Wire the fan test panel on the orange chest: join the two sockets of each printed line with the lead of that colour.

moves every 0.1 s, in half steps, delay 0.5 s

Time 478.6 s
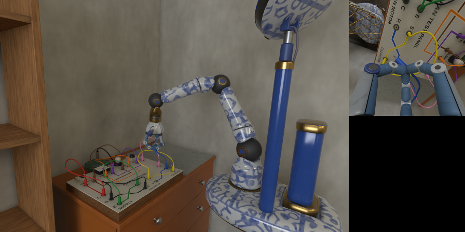C511 R477591498495599510425490566002t500491630i508502633m492502633e557506501

R520532481526500525500
R520538481526500525500
R518542482524500525500e463512489
R513542486521500521500
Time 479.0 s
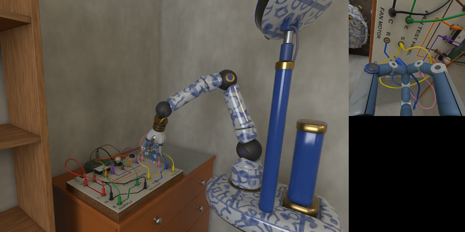C511 R476596489476593526435464567002t500491630i508502633m491502633e562500489

R506538492515500516500
R503528495506500510500
hold
hold
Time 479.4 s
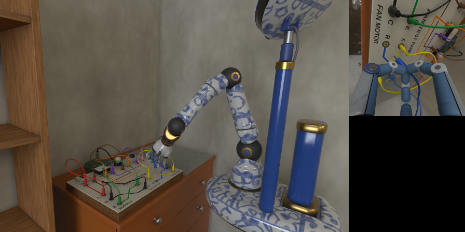C511 R480603485459580543444440557002t500491630i508502633m491502633e562499480

hold
hold
hold
R500500500
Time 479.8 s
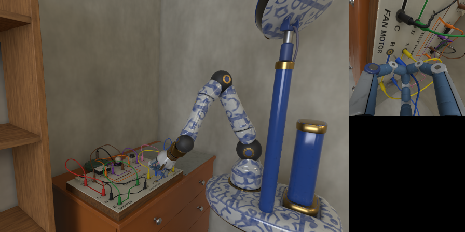C511 R481611483450569552452428550002t500491630i508502633m491502633e552503480

hold
hold
hold
hold
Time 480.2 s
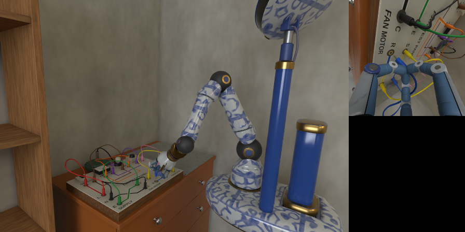C511 R481611483449569552452428550002t500491630i508502633m491502633e552503480

hold
hold
hold
hold
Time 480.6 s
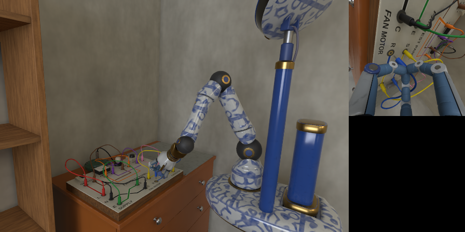C511 R481611483449569552452428550002t500491630i508502633m491502633e552503480

hold
hold
hold
hold
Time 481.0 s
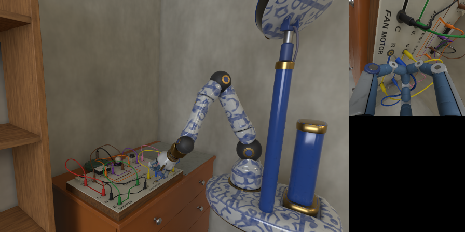C511 R481611483449569552452428550002t500491630i508502633m491502633e552503480

hold
hold
R502510496
R503518493502498501500
